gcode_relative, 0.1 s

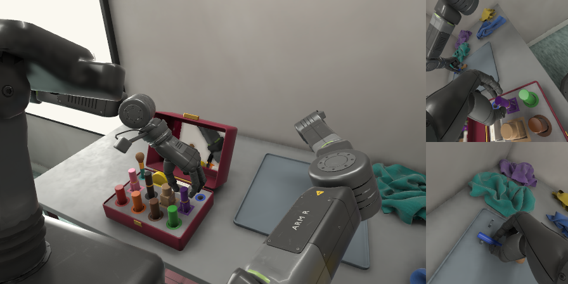R 723 -404 25, 21 -1 -98, -4 -100 0, 1, tips 16 35 125, 16 58 126, 7 45 63, -10 43 55, -22 42 51. L 426 -22 115, 0 0 -100, -7 100 0, 26, tips 15 -26 124, 24 -67 125, 7 -68 125, -10 -40 66, -21 -39 60. Base. Camera -7 -254 559, 80 29 -53, 34 -94 0

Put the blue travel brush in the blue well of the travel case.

T1 G91 G1 X0.0 Y0.0 Z0.0 A0.0 B0.0 C0.0 S0.0
T2 G91 G1 X0.0 Y0.0 Z0.0 A0.0 B0.0 C0.0 S27.0
